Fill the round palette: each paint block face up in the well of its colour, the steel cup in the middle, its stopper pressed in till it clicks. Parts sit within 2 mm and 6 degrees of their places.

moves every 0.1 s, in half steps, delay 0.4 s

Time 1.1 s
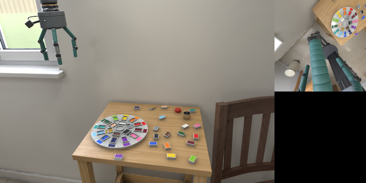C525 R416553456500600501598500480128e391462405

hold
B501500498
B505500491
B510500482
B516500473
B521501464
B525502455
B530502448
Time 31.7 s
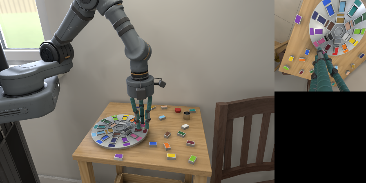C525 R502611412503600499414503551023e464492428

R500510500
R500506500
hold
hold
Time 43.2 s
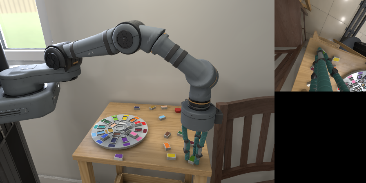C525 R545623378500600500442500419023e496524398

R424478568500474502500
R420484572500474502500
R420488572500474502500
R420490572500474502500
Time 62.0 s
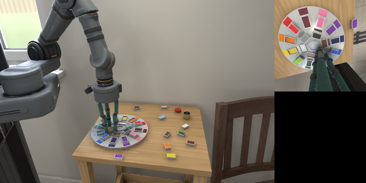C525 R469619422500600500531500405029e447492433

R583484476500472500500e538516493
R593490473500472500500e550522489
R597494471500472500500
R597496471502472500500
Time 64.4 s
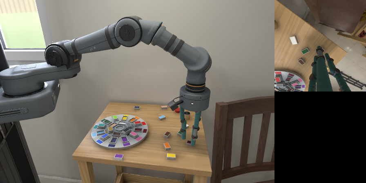C525 R549618399500600500592500461035e496521413

hold
hold
R498486500
R492470504500500500496e488480508
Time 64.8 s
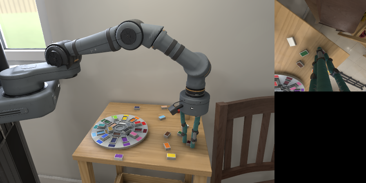C525 R549623399500600500592500461024e497524413

R470460513500496500500e475462519
R447458522500494502500
R431466530500492502500
R425476532500492502500
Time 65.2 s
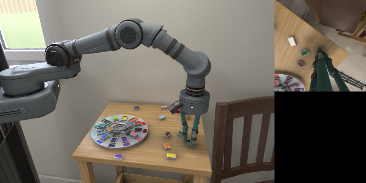C525 R549621399500600500592500461023e496523413

R421486534500492502500
R419490534500492502500
R419494534500492502500
R419498536500492502500
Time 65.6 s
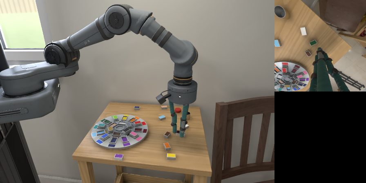C525 R539614403501600500594499465023e488512419

R419502536500492504500
R421504534500492504500
R427508530500492502500
R437514528500492502500
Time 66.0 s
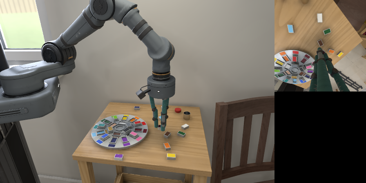C525 R520611412501600500596499471023e476501425

R455518521500494502500e478502515
R474518513500494502500
R488516504
R496512500
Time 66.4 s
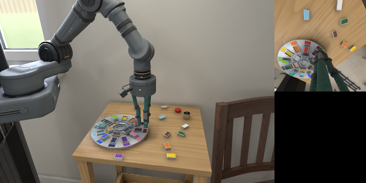C525 R504613419501600500597499477023e466495431

R500508500
R502506500
hold
hold
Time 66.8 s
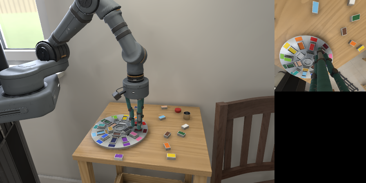C525 R498616421500600500598500480023e463496433

hold
hold
R500508500500502500500
R500516500500504500510
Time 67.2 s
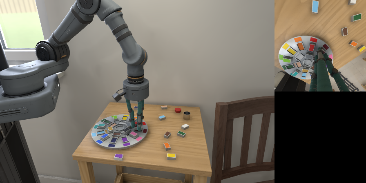C525 R499617421500600500598500480023e464497433

R500512502500504500506
hold
R500500500
hold
hold
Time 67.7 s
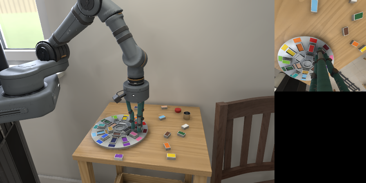C525 R499619421499600500598501478025e465498432

R502484500
R510470502500498500500
R534468503500486500500
R560474506500472500506
R578482508500464500500
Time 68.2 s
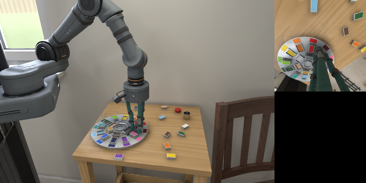C525 R499619421500600500598500478029e465498432

R582492510500462500500
R580498510500462500500
R582500510502464498500
R582504508502464498500
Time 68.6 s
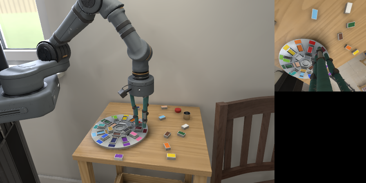C525 R506613422500600500599500488029e467496433

R582506508502464498500
R582510510500464498500
R580514510500464498500
R572518508502464498500
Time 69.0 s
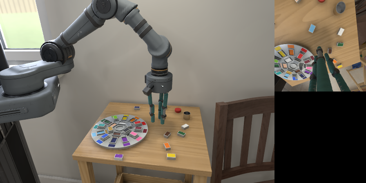C525 R523612424499600500599501516035e478502433

R560522504502466498500
R538520503502474498500
R520516503500484496500
R508510502
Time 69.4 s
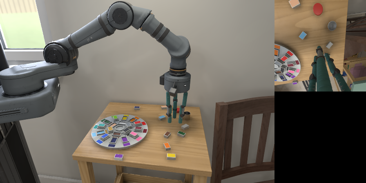C525 R538613426499600499592501540035e490511432

R502504502500498498500
hold
hold
hold
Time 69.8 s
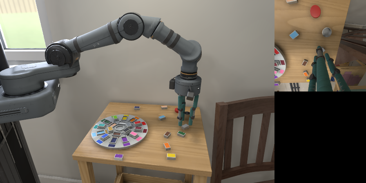C525 R549618427499600500580501560035e496519430

R500514500500506500500e502516502
R500528498500512500485e504526502
R500524500
hold
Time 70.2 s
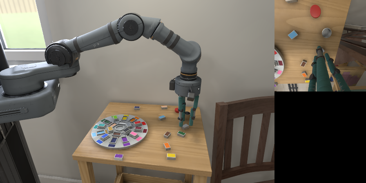C525 R550619427500600500580500560035e496519430

R500500500
hold
hold
R500500500500500500496
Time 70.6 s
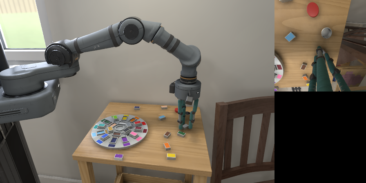C525 R550623427500600500583500556031e497522431

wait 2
R498486500
R492470500500502500500
R466462503500512500500
R440462508500522502500
